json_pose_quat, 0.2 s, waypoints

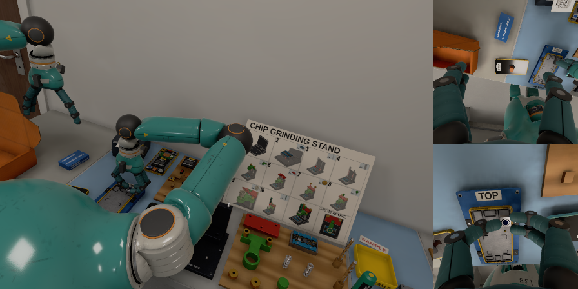R 406 -37 38, 0 0 -100, -18 -98 0, 12, tips 0 -15 130, 12 14 131, -12 14 131. L 436 213 242, 0 0 -100, 0 -100 0, 126, tips 0 75 145, 12 -74 147, -12 -74 147. Base. Camera -237 -314 687, 84 4 -54, 14 -98 16
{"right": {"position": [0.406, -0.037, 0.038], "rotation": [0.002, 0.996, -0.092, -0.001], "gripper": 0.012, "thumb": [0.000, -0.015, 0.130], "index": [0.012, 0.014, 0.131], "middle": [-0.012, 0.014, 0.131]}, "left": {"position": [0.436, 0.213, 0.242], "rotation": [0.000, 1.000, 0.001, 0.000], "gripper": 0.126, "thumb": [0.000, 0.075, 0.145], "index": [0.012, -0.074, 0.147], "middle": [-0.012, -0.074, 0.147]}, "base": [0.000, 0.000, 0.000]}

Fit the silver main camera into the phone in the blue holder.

{"right": {"position": [0.410, -0.034, 0.026], "rotation": [-0.003, 0.997, -0.083, 0.000], "gripper": 0.002, "thumb": [0.000, -0.009, 0.127], "index": [0.012, 0.010, 0.129], "middle": [-0.012, 0.009, 0.129]}}
